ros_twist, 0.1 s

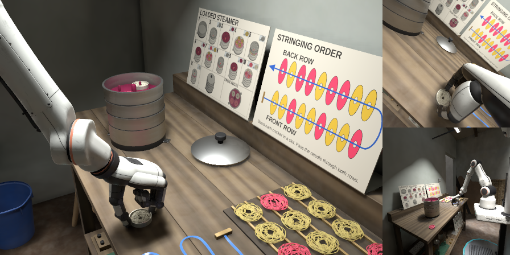R 465 -281 21, 0 -1 -100, 100 -4 0, 30, tips 21 30 177, 21 101 178, 9 61 95, -14 57 84, -30 57 76. Base. Camera 97 -898 613, 59 67 -45, 75 -66 -1

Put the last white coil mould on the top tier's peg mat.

twist: {linear: {x: 0.007, y: 0.006, z: 0.093}, angular: {x: 0.01, y: 0.02, z: 0.09}}
gripper: {position: 0.015}
thumb: {thumb_x: 0.000, thumb_y: 0.000, thumb_z: 0.000}
index: {index_x: 0.000, index_y: 0.000, index_z: 0.000}
middle: {middle_x: 0.000, middle_y: 0.005, middle_z: -0.020}
ring: {ring_x: 0.002, ring_y: 0.003, ring_z: -0.014}
little: {little_x: -0.003, little_y: 0.005, little_z: -0.015}
cmd_vel: {linear: {x: 0.000, y: 0.000}, angular: {z: 0.00}}
